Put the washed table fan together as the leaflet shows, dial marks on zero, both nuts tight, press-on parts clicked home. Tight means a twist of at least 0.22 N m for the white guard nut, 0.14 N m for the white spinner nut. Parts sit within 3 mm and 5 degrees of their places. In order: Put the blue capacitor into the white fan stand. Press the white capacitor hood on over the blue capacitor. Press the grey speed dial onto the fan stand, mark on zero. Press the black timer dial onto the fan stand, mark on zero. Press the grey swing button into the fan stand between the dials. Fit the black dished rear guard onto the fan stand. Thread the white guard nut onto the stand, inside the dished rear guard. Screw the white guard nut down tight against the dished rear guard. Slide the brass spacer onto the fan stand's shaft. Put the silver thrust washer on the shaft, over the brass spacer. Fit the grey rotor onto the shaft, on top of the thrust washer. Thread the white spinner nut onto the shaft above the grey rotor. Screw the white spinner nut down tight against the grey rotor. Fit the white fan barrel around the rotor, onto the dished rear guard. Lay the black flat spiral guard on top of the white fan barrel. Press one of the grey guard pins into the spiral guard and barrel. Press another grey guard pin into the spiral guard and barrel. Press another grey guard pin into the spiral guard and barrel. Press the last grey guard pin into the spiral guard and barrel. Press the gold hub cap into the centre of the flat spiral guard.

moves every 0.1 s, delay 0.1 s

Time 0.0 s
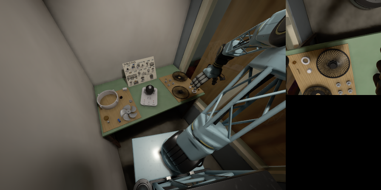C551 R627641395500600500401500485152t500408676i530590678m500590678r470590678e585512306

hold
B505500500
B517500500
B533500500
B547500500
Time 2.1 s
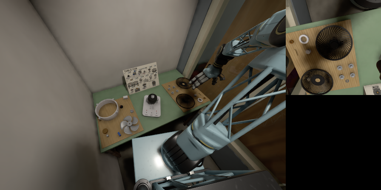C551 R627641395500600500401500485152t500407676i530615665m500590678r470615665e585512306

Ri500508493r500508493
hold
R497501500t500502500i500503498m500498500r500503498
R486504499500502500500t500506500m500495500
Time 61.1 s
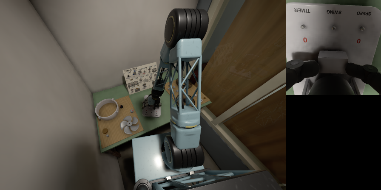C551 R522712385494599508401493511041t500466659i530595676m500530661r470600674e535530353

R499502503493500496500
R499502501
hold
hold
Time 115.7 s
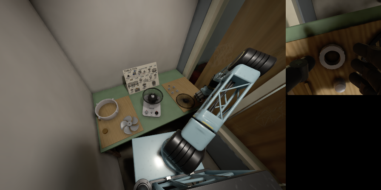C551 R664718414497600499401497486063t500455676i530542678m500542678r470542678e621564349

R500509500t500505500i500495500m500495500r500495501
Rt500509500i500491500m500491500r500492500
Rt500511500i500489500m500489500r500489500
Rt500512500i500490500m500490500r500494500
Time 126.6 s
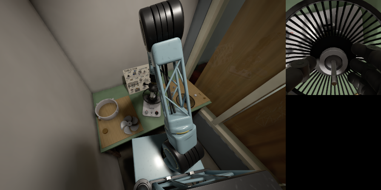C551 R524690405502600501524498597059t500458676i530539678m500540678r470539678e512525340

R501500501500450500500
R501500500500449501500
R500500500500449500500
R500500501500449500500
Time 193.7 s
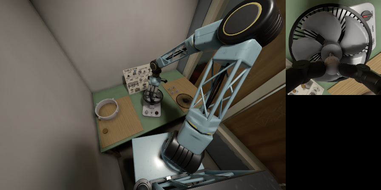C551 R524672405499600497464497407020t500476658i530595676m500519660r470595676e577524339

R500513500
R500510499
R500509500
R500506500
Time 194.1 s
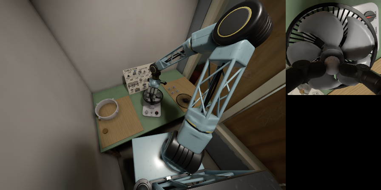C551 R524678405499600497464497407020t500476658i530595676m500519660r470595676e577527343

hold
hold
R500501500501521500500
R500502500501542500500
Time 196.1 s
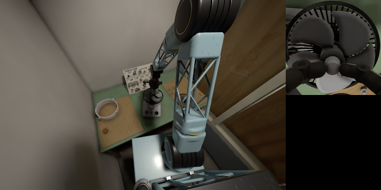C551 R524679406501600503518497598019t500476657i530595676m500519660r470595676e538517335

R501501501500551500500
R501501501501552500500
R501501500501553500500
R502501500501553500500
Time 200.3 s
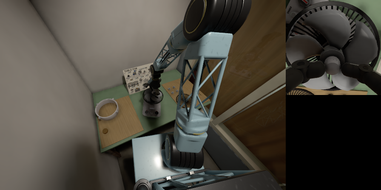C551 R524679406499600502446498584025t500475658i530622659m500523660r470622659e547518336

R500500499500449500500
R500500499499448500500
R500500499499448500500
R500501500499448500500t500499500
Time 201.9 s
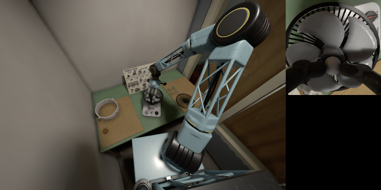C551 R524679405500600497464497407020t500476658i530624657m500520660r470623658e577528344

Ri500492506r500492506
R500500500500515500500t500509496i500492506r500492506
R499500500500536500500i500492506r500492506
R499500500500549500500t500508496i500492505r500492505
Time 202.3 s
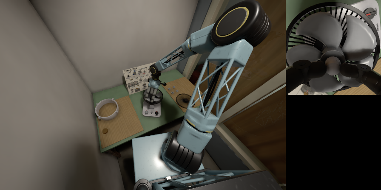C551 R524679405499600497452497413020t500477658i530615665m500520660r470614665e576527343

R499500500500552500500i500492505m500486493r500492505
R499500500500553500500i500492505r500492505
R499500501500553500500i500492505r500492505
R499500501501552500500i500492505r500492505
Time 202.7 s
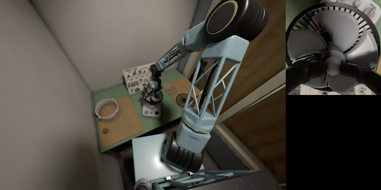C551 R524679405498600499405497469020t500477658i530605671m500520660r470605671e565523341

R499500501501552500500i500493504m500486494r500492504
R499500501500552500500
R500501502500552500500
R500501502500552500500i500499500r500498501
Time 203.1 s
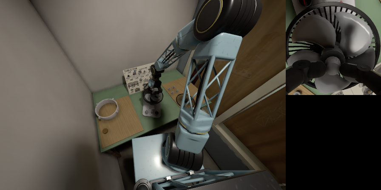C551 R524679405498600501410497542020t500476658i530598675m500520660r470596676e555519338

R500501502500551500500
R501501502500550500500
R501501501501549500500i500498501r500499500
R501501501501549499500
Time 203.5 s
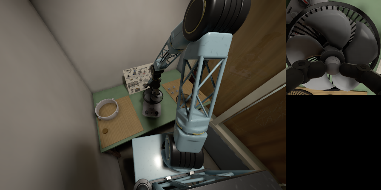C551 R524679406499600502461497592020t500476658i530597675m500519660r470595676e545518337

R501501501500550500500
R501501501500550500500e481500499
R502501501500550500500
R502501501500550499500
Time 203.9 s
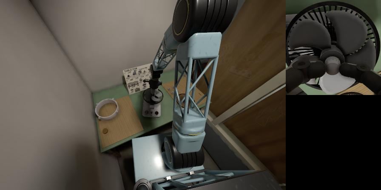C551 R524679406501600503531497595020t500476658i530595677m500519660r470594676e536517335

R502501501500551499500
R502501500501552500500
R502501500501552500500
R502501500500552499500
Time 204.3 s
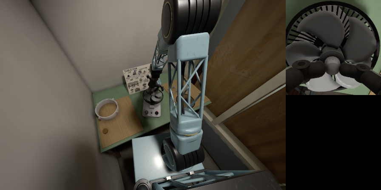C551 R525679406502600502587497549020t500476658i530595677m500519660r470594676e527518334

R501501500500552499500
R501501499500552499500
R501501499500552500500
R501501499500552500500
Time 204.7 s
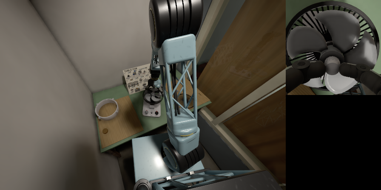C551 R525679405503600499597497477020t500476658i530595677m500519660r470594676e518519334

R501501499500553499500
R501501499500545499500
R501501500500525499500
R501501500500508500500
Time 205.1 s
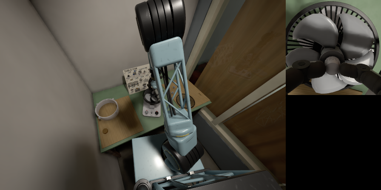C551 R525679405502600498561497421020t500476658i530595677m500519660r470594676e509521333

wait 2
Rt500506497m500492496
Rt500501500m500498500
Rt500499500m500501500
hold
Rt500498500m500501500
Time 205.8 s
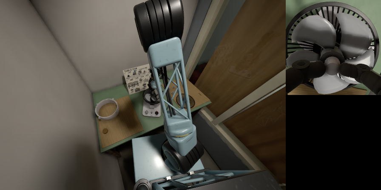C551 R525679405502600498559497419022t500475658i530595677m500520660r470594676e508521333

R500500500t500498500m500502500
Rt500497500m500502500
Rm500502500
R500500500500492500500t500499500i500510495m500502500r500510495
R500500500500473500500t500502500i500517491r500517491
R501500500500456500500i500517490r500517491e521494502
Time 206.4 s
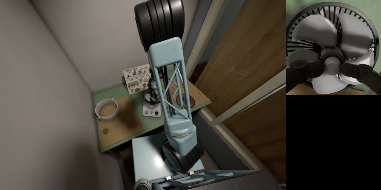C551 R525679405503600498566497425027t500472658i530599675m500523661r470599674e509521333

R500500501500448500500i500515490r500516490
R500500501500447500500i500511492r500514490
R499500500499447500500i500510492
R500500500499448500500r500506495
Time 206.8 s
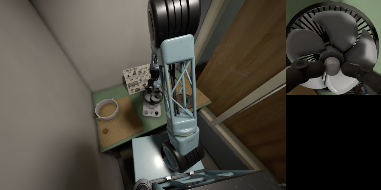C551 R525679405504600500599496488026t500474658i530618663m500523661r470619662e517519334

R500499501500448500500t500501500
R500500500500448501500i500505496
R500500500500448501500
R500500500500448500500i500504496
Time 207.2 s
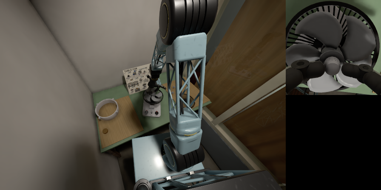C551 R525679406503600502580496559025t500475658i530621660m500523661r470623659e526518334

R500500500499449500500i500500499
R500500500499450500500
R500500500499451501500
R500500500500451501500t500501500
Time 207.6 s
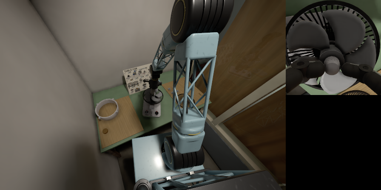C551 R524679406502600503520497598025t500474658i530622658m500523661r470623659e534517335

R500500500500451500500
R500500500500450500500
R499500499499450500500e528504504
R500500499499451500500i500500501
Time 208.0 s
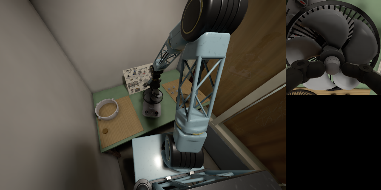C551 R524679406499600503450497587025t500475658i530622658m500523661r470623659e543518336

R501500500499450501500
R500500500499449501500i500500501
R500501499500448500500
R500501499500448500500
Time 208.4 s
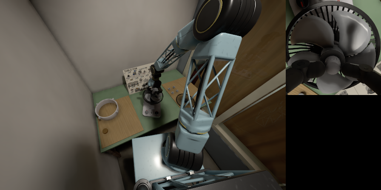C551 R524679405498600501405498532025t500475658i530623658m500523661r470623659e555519338

R500500499499448500500i500501499
R501500500499448500500
R501501500500448501500t500499500
R500500500500448501500i500502498
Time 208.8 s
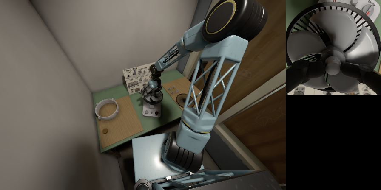C551 R524679405498600499409498458025t500475658i530622660m500523661r470623659e564522341

R500500500500448500500
R501500500500450500500t500502500i500503497m500498500r500502498
R501501500500467500500t500505500m500494500
R501500500500487500500
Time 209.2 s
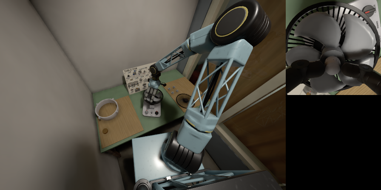C551 R525679405499600497460497408024t500475658i530621660m500522661r470623658e575527343

Rt500504500m500499500
Rt500501498i500503497m500495497r500499501
Rt500505496i500499500m500490494r500493506
R499501500500502500500t500507495i500495504m500485492
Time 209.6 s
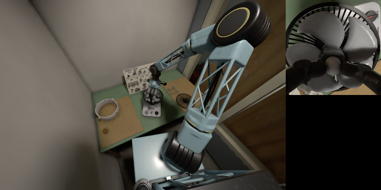C551 R524679405499600497464497407021t500477658i530621661m500521661r470624657e576528343

R499500500500519500500i500493505m500487493r500492506
R499500500500539500500t500508497i500494504m500486494r500492506
R499500500500550500500i500496503r500492506
R499500500500552500500m500487494r500492505
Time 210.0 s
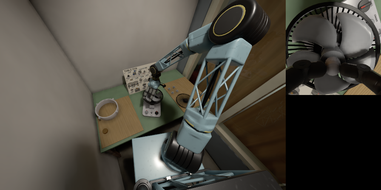C551 R524679405498600498434497425019t500477657i530608670m500519660r470614665e573526343

R499500501500552500500t500508496i500502499r500492505
R499500501500552500500i500501499r500492505
R499500501500553500500r500492505
R500500501500553500500r500492505
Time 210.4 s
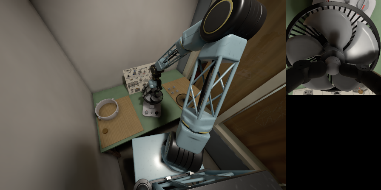C551 R524679405497600500400497491019t500477658i530608670m500519660r470605671e562522340

R500500501500552500500i500497502r500493504
R500500501500552500500i500495503
R500500501500551500500
R500500501500550499500i500498501e478496497
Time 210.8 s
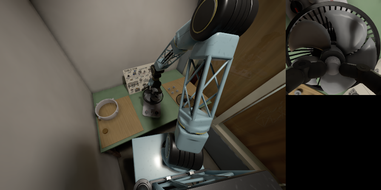C551 R524679405498600502421497562019t500477658i530605672m500519660r470598675e552519338

R500500501500550499500i500498501
R501501501501550500500
R501501501501550500500
R501501501500549500500t500509496i500498501
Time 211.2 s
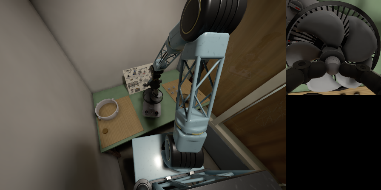C551 R524679406500600503482497598019t500477658i530603673m500519660r470597676e543518336

R501501501500549500500
R501501501500550500500
R501501501500551499500
R501501501500551499500i500498501
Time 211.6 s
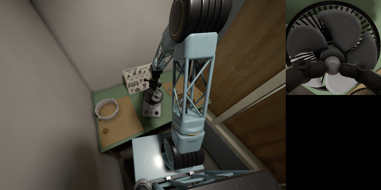C551 R524679406502600502551497586019t500477658i530601674m500519660r470597676e533517335

R501501500501552500500
R502501500501552500500
R502501500500552500500
R501501500500552499500
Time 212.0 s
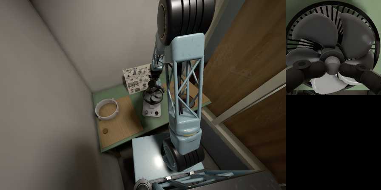C551 R525679406503600501596497529019t500477658i530600675m500519660r470597676e524518334

R501501500500553499500
R501501499500553499500
R501501499500552500500e482505500
R501501499500552500500
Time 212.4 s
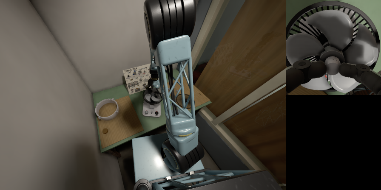C551 R525679405503600499589497455019t500477658i530600675m500519660r470597676e515520334

R501501499500541500500
R501501500500521499500
hold
R501501500500500500500
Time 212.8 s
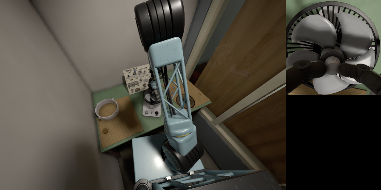C551 R525679405503600498559497419019t500477658i530600675m500519660r470597676e509521333

hold
hold
Rt500505498m500494498
Rt500501500m500499500
Rt500499500m500501500
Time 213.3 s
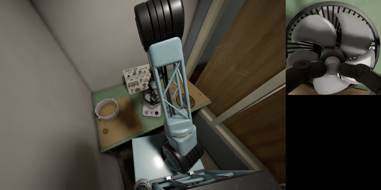C551 R525679405502600498559497419019t500477658i530600675m500519660r470597676e509521333

hold
Rt500498500m500501500
Rm500501500
Rt500498500m500502500
Rt500498500m500502500
R500500500500489500500t500498500
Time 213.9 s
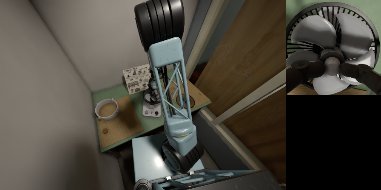C551 R525679405502600498559497420023t500475658i530600675m500521660r470597676e509522333

R500500500500469500500t500498500
R501499500499453500500t500499500i500503498r500503498
R501499501499447500500t500501500i500514491r500515491
R500499501500447500500i500514491r500516491
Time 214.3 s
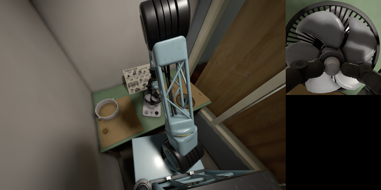C551 R525680405503600498585496447026t500473658i530600675m500522660r470598676e513520334

R499500501500448500500t500502500
R500500500500448500500
R500500501500448500500
R500500500499448501500r500502498
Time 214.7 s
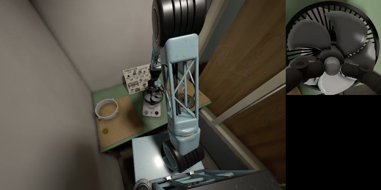C551 R525679406504600501598496520025t500474658i530613666m500522660r470614666e521519334

R500500500499448501500
R500500500500448500500t500501500r500503498
R500500500500449500500r500504497
R500500499500450500500r500504497
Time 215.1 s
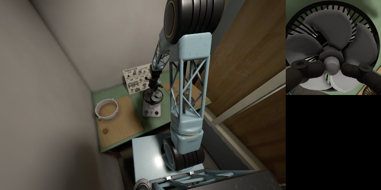C551 R524679406503600503558496582025t500474658i530613666m500522660r470612668e530518335

R500500500499451501500t500501500r500504497
R499500500499451501500e527501504
R499500500500451500500
R500500500500450500500r500501499
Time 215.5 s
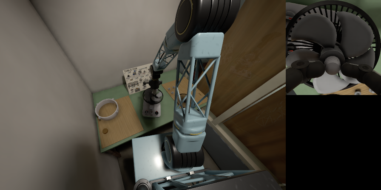C551 R524679406500600503490497599025t500475658i530613666m500522660r470615665e540517336

R500500500499450500500
R500500500499450500500r500499501
R500500499499450500500r500497502
R500500499500449501500
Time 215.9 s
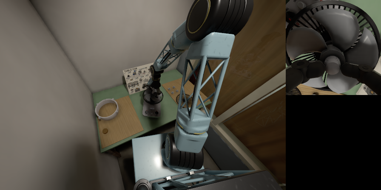C551 R524679406499600502427498568025t500475658i530613666m500522660r470616664e549519338

R500500500500448501500
R501501500499448500500
R500500499499448500500e529509507
R500500499500448500500
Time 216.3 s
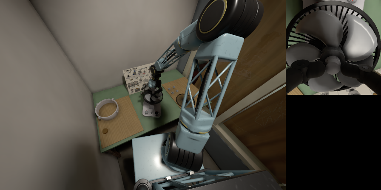C551 R524679405498600500400498500024t500475658i530613666m500522660r470613667e559521340

R501500499500448500500
R500500500500448500500
R500501500499448500500i500505497r500505496
R501500500499453500500i500511491m500498500r500512490
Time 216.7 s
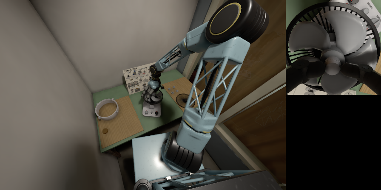C551 R524679405499600498427498431024t500475658i530613666m500523660r470613667e570525342

R501500500500471500500m500495500r500511491
R500500500500489500500
Rm500499500
Rt500504498i500503497m500496497r500498502
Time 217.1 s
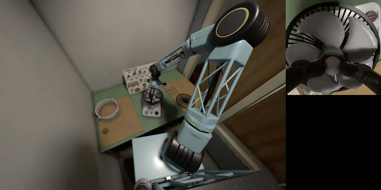C551 R524679405500600497465497406022t500475658i530620661m500520660r470624658e577528344

Rt500507497i500499500m500491495r500493506
R500500500500505500500t500508496i500496504m500487493
R500500500500523500500i500494505m500488494r500492506
R499500500500542500500t500508497i500495504m500487494r500492506
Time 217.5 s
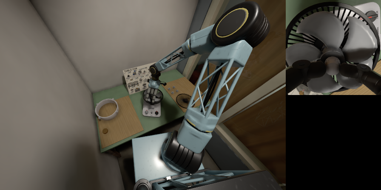C551 R524679405500600497463497407020t500476657i530616665m500519659r470619662e576528344

R499500500501552500500i500494504r500492506
R499500500501553500500r500492505
R499501501500552500500r500492505
R500501501500552500500t500508496i500501499r500492505
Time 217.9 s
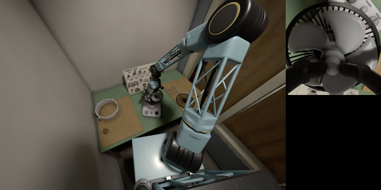C551 R524679405498600499413498450019t500477658i530607671m500519660r470610668e567523341

R500501501500552500500r500492505
R500501501500553500500
R500501501500553500500
R500501501501552500500
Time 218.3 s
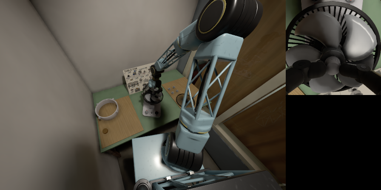C551 R524679405497600500403497523019t500477658i530603673m500519660r470601674e556520339

R500501501501551500500
R500501501500550500500
R501501501500550500500e480498498
R501501501500550500500
